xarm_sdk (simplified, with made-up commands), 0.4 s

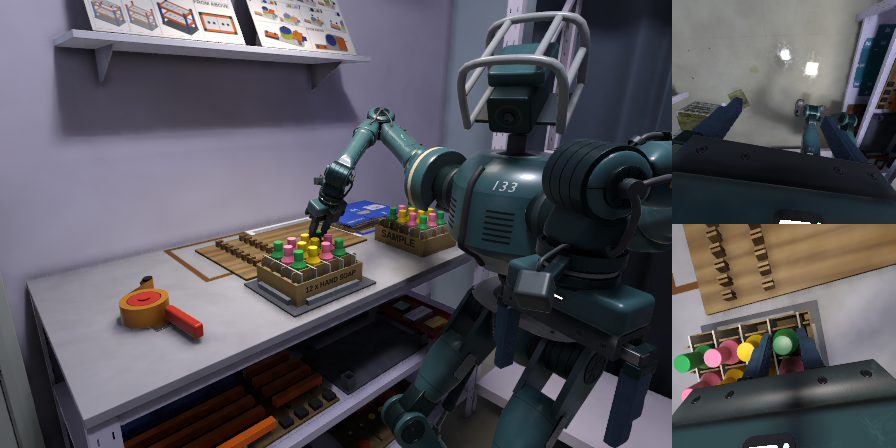R 293 -440 126, 12 -41 -90, -97 -26 -1, 35. L 426 406 239, 0 0 -100, 0 -100 0, 110. Base. Camera 774 610 512, -44 -85 -29, -89 46 0
right.set_servo_cartesian([293.3, -440.0, 126.2, -179.7, -25.5, -75.1])
right.set_gripper_position(274)
left.set_servo_cartesian([426.0, 405.9, 239.3, -180.0, 0.0, 0.1])
left.set_gripper_position(850)
base.move(0.0, 0.0, 0.0)

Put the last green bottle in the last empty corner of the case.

right.set_servo_cartesian([294.6, -437.6, 181.3, -179.6, -25.4, -75.1])
right.set_gripper_position(583)
base.move(0.0, 0.1, 0.0)
